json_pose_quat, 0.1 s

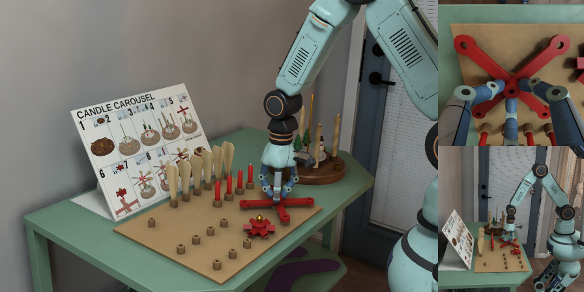R 395 -16 869, 0 -1 -100, 51 86 0, 22, tips 0 -19 147, 18 11 147, -15 9 147. Base. Camera -200 1002 1436, 58 -74 -35, -79 -62 2
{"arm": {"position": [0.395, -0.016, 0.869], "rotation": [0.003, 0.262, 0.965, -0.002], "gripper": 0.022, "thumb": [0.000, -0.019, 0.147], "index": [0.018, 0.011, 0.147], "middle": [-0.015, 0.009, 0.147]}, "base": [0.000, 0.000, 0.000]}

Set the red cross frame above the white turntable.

{"arm": {"position": [0.398, -0.026, 0.897], "gripper": 0.004, "thumb": [0.000, -0.005, 0.140], "index": [0.001, 0.000, 0.137], "middle": [0.002, -0.001, 0.137]}}
